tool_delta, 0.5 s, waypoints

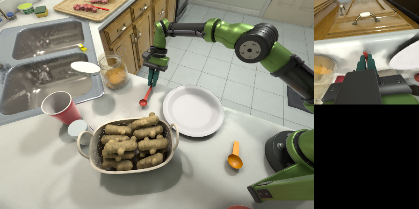R -22 501 438, -19 89 -41, 93 4 -35, 10. Camera 533, 0 84 54, 100 0 0

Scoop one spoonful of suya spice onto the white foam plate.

R475467422518531484490
